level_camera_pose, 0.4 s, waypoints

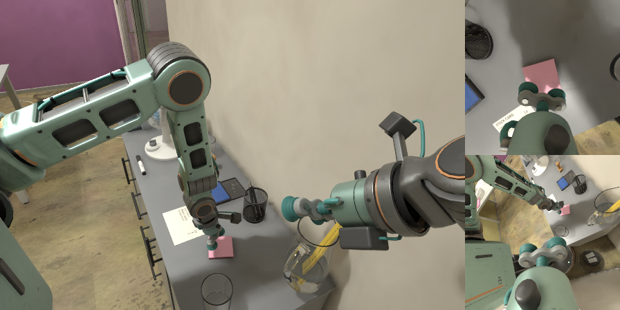R 104 264 243, -50 71 50, 86 42 27, 40. L -27 683 508, 22 97 12, -42 21 -88, 40. Camera 1541, 2 59 81, 100 -3 0
R526566311450571550586542527040 L493671377522597512458521412040

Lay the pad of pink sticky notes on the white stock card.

L497682379500600500455500410000
